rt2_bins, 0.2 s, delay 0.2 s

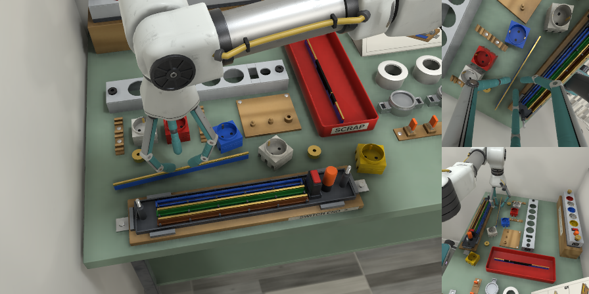R 547 104 51, 0 0 -100, -100 0 0, 26, tips 0 -19 199, 17 10 199, -16 10 199. Camera 125 138 645, 58 -14 -80, -27 -96 -2

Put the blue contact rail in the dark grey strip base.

0 128 128 120 128 128 128 216 128 128 128 128 128 128 128 128 128
